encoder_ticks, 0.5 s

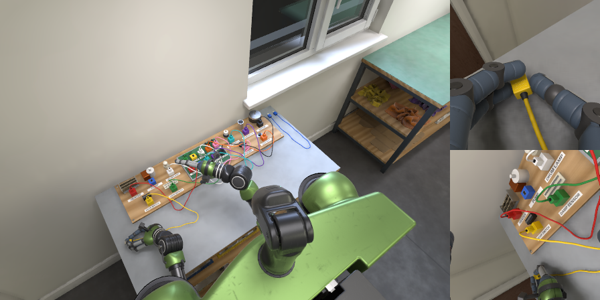R joints -7 -2 136 39 -50 144, 563 -69 1026, 68 37 -63, -45 -47 -76, 126, tips 0 -75 146, 12 74 146, -12 74 146. L joints -14 -11 112 -34 -47 134, 539 274 817, 48 77 -42, 76 -60 -24, 9, tips 0 13 146, 12 -8 147, -12 -18 147. Torso joints 537. Base. Camera -48 159 1995, 51 -33 -79, -56 -83 -2
1970,2028,3590,2491,1476,3688,126,0,-75,146,12,74,146,-12,74,146,1884,1919,3319,1661,1510,3577,9,0,13,146,12,-8,147,-12,-18,147,537,0,0,2048

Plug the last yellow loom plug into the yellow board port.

1969,2028,3590,2490,1476,3688,126,0,-75,145,12,74,146,-12,74,146,1885,1918,3318,1664,1513,3578,0,0,-24,121,12,21,129,-12,17,129,537,0,0,2048
